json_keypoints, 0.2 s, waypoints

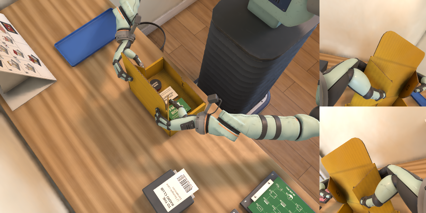R 561 -88 169, 4 94 -35, 100 -5 0, 35, tips 12 6 104, 18 54 106, 3 53 105. L 568 60 169, -4 -94 -34, -100 4 0, 36, tips 12 -6 105, 18 -54 106, 3 -55 105. Base. Camera 790 319 979, -25 -31 -92, -76 65 -1
{"right": {"points": [555.6, -200.4, 210.9, 533.4, -86.6, 169.4, 588.2, -89.1, 169.5], "thumb": [11.7, 6.4, 104.0], "index": [17.6, 54.2, 105.7], "middle": [3.3, 53.3, 105.4]}, "left": {"points": [572.4, 173.1, 209.1, 539.8, 61.2, 168.8, 595.9, 59.0, 168.8], "thumb": [12.2, -6.0, 104.7], "index": [18.0, -54.2, 105.5], "middle": [3.5, -55.4, 105.4]}, "base": [0.0, 0.0, 0.000]}

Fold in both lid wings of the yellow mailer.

{"right": {"points": [557.4, -200.5, 210.2, 547.5, -87.3, 168.7, 578.0, -88.7, 168.7], "thumb": [13.7, 31.4, 101.0], "index": [17.6, 42.2, 101.7], "middle": [3.3, 49.4, 103.4]}, "left": {"points": [574.3, 173.2, 209.6, 545.7, 61.2, 169.3, 594.2, 59.3, 169.3], "thumb": [13.2, -15.0, 104.7], "index": [18.0, -50.3, 104.5], "middle": [3.5, -52.4, 104.4]}, "base": [0.2, 0.0, 0.000]}
